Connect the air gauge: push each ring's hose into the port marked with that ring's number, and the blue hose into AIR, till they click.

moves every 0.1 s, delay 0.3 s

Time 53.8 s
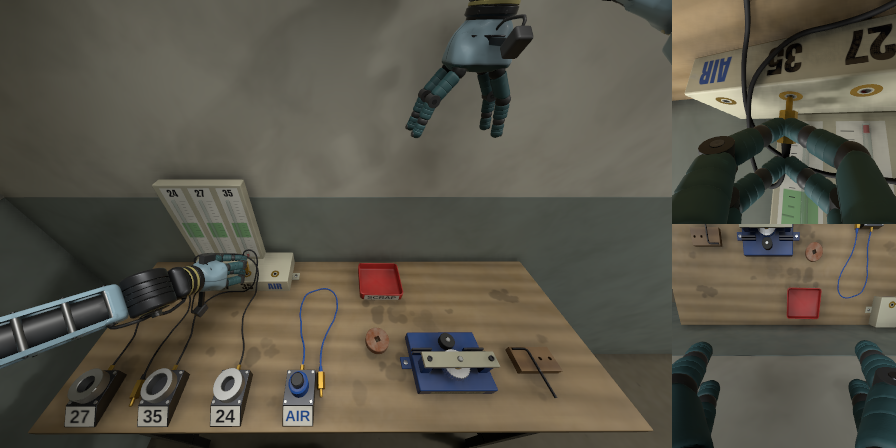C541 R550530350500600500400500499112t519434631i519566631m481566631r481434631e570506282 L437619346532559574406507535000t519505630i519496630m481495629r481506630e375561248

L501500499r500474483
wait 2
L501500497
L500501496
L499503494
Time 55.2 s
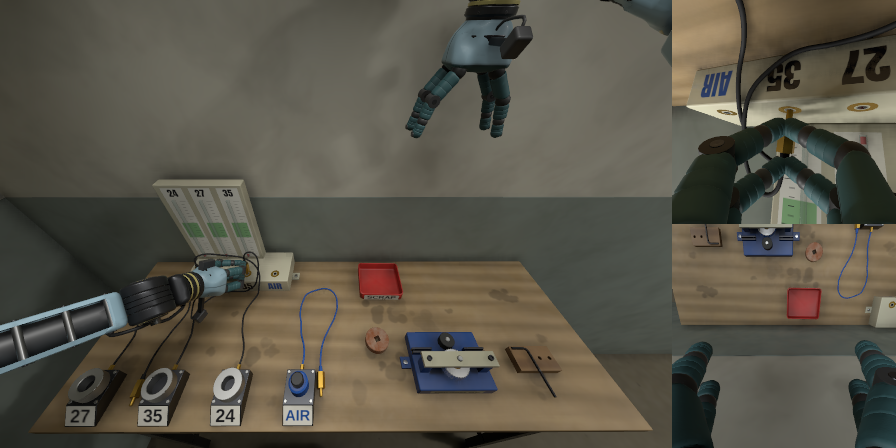C541 R550530350500600500400500499112t519434631i519566631m481566631r481434631e570506282 L436622344532559574406507535000t519505630i519496630m481496629r481506629e375561247

Lt500488494i500519488m500516490r500483490
Lt500495497i500510494m500507496r500492495
Lt500497497i500508495m500505496r500494496
L500499500t500502499i500501498m500500499r500499499
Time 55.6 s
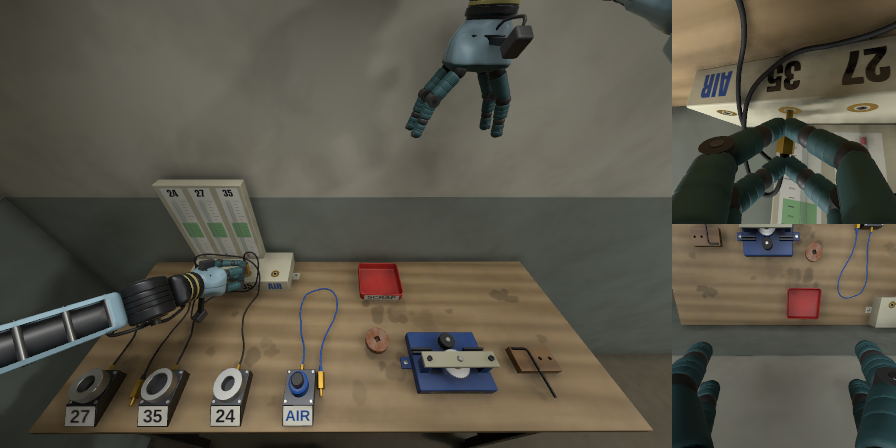C541 R550530350500600500400500499112t519434631i519566631m481566631r481434631e570506282 L436622344532559574406507535000t519505630i519496630m481496629r481506629e375561247

Lt500506501i500493501m500493501r500506501
L500499500t500507502i500490502m500491502r500508502
Li500492502m500493502
Lt500502501i500496501r500503501
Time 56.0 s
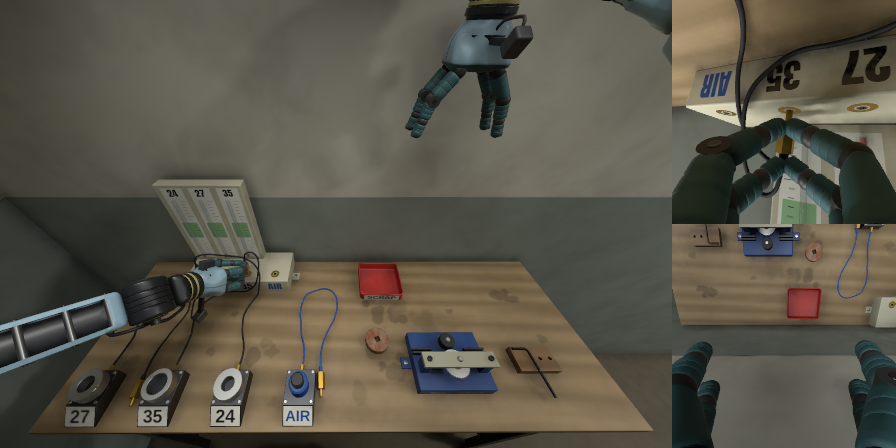C541 R550530350500600500400500499112t519434631i519566631m481566631r481434631e570506282 L436622344532559574406507535000t519509629i519494629m481493629r481508629e375561247

Li500499500m500499501
Lt500499500i500501500r500499500
Lm500501500
Lt500499500
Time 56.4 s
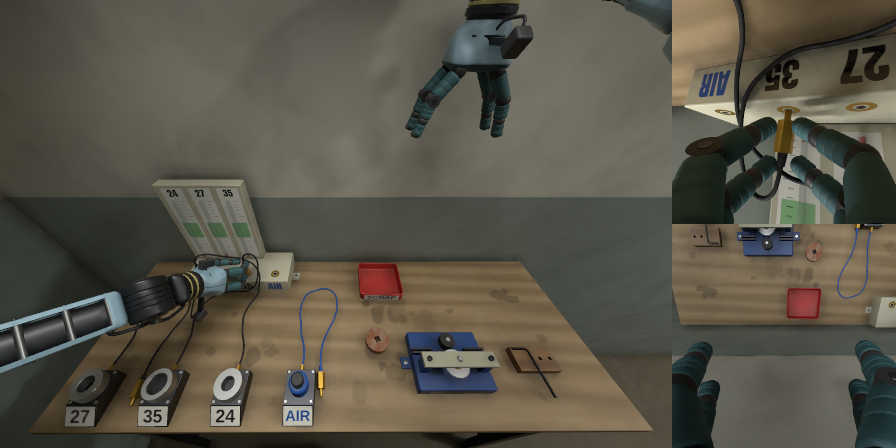C541 R550530350500600500400500499112t519434631i519566631m481566631r481434631e570506282 L436622344532559574406507535011t519514631i519487631m481486631r481514631e375561247

L501500500t500499500r500499500
L501501501t500499500m500501500
L502501501t500495500i500504500m500504500r500496500
Lt500495500i500505500m500504500
Lt500495500i500505500m500505500r500496500
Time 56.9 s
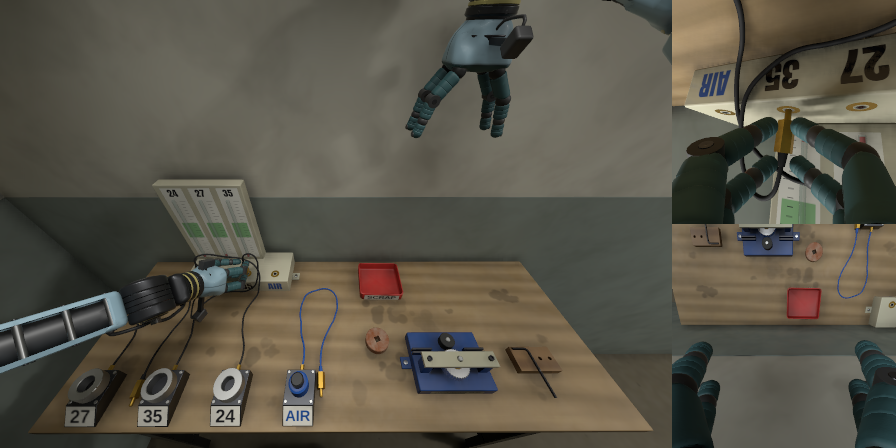C541 R550530350500600500400500499112t519434631i519566631m481566631r481434631e570506282 L436622344532559574406507535009t519513631i519488631m481487631r481513631e375561247

L501500499t500495500i500505500m500499500r500501500
Lt500495500i500505500m500499500r500501500
Lt500494500i500505500
Lt500494499i500507499
